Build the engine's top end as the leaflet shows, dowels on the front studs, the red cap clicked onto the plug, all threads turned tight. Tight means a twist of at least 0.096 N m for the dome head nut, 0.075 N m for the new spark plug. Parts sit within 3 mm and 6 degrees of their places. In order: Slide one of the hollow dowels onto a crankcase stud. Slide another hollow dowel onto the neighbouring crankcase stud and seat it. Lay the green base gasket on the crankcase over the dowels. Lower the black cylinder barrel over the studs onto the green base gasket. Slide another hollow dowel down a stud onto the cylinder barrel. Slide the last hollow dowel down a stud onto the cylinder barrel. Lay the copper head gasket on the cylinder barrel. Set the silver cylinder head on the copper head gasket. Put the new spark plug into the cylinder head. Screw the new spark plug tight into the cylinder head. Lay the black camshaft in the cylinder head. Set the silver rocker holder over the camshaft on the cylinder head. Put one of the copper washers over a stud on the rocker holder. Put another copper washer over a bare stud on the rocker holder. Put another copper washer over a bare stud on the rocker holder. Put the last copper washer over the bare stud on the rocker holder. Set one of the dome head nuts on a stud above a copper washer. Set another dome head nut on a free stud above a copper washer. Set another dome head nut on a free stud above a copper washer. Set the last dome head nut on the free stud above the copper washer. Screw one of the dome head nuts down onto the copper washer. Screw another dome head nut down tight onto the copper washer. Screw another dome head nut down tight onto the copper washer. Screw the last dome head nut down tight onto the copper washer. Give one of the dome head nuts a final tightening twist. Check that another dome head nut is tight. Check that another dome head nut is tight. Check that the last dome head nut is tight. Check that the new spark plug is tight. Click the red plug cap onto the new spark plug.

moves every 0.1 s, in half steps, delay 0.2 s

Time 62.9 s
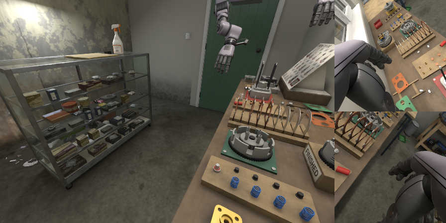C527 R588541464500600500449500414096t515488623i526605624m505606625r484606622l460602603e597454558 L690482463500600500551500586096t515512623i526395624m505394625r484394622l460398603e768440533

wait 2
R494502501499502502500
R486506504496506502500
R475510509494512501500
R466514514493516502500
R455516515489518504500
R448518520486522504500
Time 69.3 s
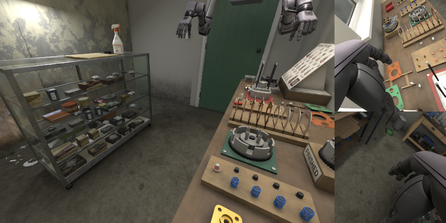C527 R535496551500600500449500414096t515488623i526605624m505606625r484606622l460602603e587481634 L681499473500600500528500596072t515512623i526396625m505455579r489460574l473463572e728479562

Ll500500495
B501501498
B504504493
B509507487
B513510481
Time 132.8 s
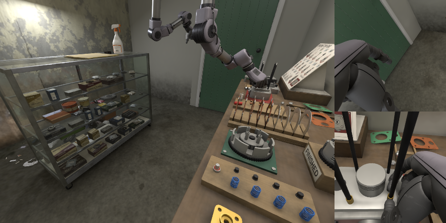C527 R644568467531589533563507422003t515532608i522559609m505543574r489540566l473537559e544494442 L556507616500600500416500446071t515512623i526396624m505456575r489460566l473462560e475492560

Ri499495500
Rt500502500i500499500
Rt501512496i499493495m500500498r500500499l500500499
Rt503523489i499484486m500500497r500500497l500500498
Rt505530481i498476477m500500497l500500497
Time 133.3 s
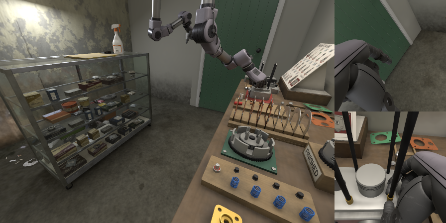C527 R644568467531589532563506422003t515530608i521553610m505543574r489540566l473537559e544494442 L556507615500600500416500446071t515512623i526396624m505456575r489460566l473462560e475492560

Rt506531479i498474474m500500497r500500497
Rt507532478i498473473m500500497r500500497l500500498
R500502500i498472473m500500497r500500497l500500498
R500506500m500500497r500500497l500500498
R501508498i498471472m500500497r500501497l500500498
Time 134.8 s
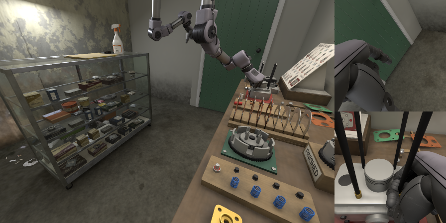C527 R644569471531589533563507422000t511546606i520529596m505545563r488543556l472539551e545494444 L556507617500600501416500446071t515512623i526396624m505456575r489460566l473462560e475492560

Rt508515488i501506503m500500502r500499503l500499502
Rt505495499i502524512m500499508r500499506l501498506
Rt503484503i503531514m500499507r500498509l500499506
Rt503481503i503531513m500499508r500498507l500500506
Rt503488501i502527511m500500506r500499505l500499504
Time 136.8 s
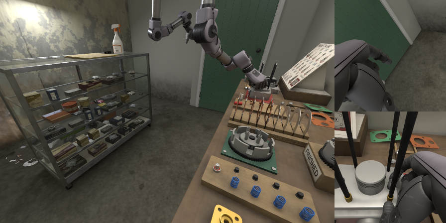C527 R643569467531589532563506422010t516529609i522564610m505543574r489540566l473537560e543494441 L556507616500600500416500446071t515512623i526396624m505456575r489460566l473462560e475492560

R485474455493498505500
R498470442491496508500
R506462423486496512500
R507458411483496515500
R507458411483496515500
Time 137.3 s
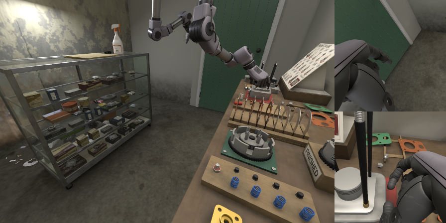C527 R640562455526592528564505423010t516529609i522564610m505543574r489540566l473537560e539491428 L556507616500600500416500446071t515512623i526396624m505456575r489460566l473462560e475492560

R506460415484496513500
R505468430487496510500
R505472443488496508500
R503482461491498505500
R500490477495500503500
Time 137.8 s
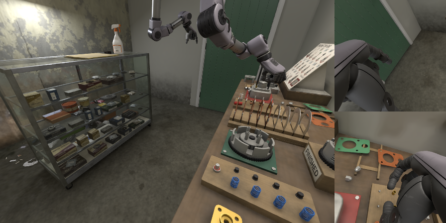C527 R641553434515597517566503425010t516529609i522564610m505543574r489540566l473537560e544486412 L556507615500600500416500446071t515512623i526396624m505456575r489460566l473462560e475492560

R499496492
R501498498
hold
hold
B501499501
B506495506
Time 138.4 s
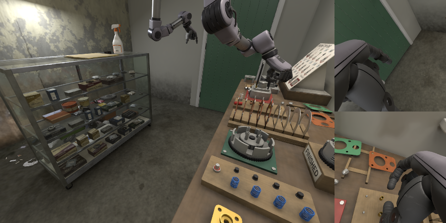C527 R641550428512598513567501425010t516529609i522564610m505543574r489540566l473537560e546483407 L556507616500600500416500446071t515512623i526396624m505456575r489460566l473462560e475492560

B517486515
B529476525
B539469534
B544465539
B544465539
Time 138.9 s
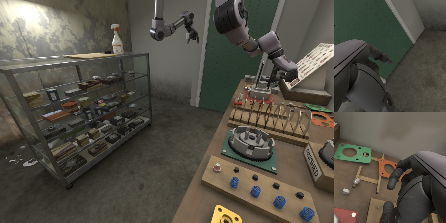C527 R655550434512598513571501429010t516529609i522564610m505543574r489540566l473537560e557483407 L560507617500600500419500441071t515512623i526396624m505456575r489460566l473462560e481492558

B541468536
B533474529
B522482520
B510491510
hold
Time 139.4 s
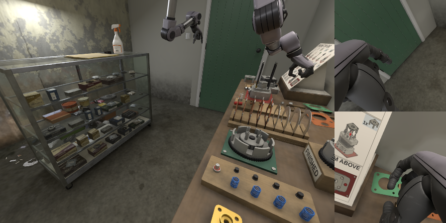C527 R689550452510598515579501439010t516529609i522564610m505543574r489540566l473537560e597483413 L572507621500600500427500431071t515512623i526396624m505456575r489460566l473462560e501492552

hold
hold
hold
hold
hold
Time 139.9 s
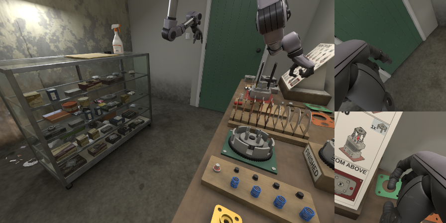C527 R691550453510598515580501440010t516529609i522564610m505543574r489540566l473537560e601483414 L572507621500600500428500430071t515512623i526396624m505456575r489460566l473462560e503492551

R502500490498500501500t500497500i500503500
R506500476494498502500t500494500i501507500
R512500456491498505500t500491501i501509500
R516504439488496508500
R522520418482494510500t500496500
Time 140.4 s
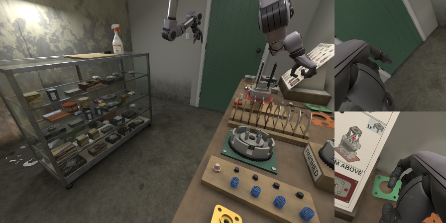C527 R692550450508599512580501440016t516525609i523569610m505543574r489540566l473537560e602482412 L572507621500600500428500430071t515512623i526396624m505456575r489460566l473462560e503492551

R524540411478494511500
R522562418481496508500t500499499
R520578431485496507500
R513574444487498506500
R511562457488498505500
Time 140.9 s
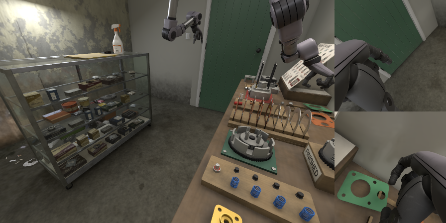C527 R698563426498600496583499444024t515519608i523573610m505543574r489540566l473537560e611479410 L572507621500600500428500430071t515512623i526396624m505456575r489460566l473462560e503492551

R505542472493498504500
R503526485
R501512492
hold
R500500500
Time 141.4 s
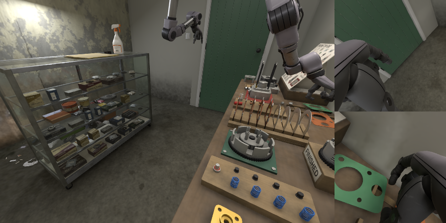C527 R699573418496599490584498446025t515519608i523573610m505543574r489540566l473537560e614482416 L572507621500600500428500430071t515512623i526396624m505456575r489460566l473462560e503492551

hold
R501502502
R500510500498500501500
R500518500
R500530503
R500538503
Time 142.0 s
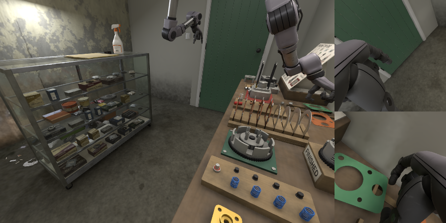C527 R699575418495599489584498446025t515519608i523573610m505543574r489540566l473537560e615483419 L572507621500600500428500430071t515512623i526396624m505456575r489460566l473462560e503492551

R498536501
R500524500
R500518500
R500512500
R500506500
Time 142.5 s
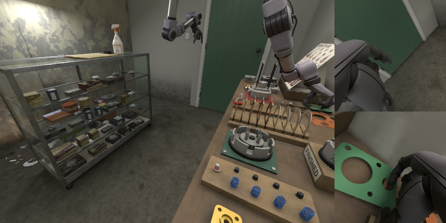C527 R699583419495599489584498446025t515519608i523573610m505543574r489540566l473537560e617486426 L572507621500600500428500430071t515512623i526396624m505456575r489460566l473462560e503492551

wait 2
Rt500503500i500498500
Rt500506500i500495500
Ri500495500
Ri500495500
Ri500495500
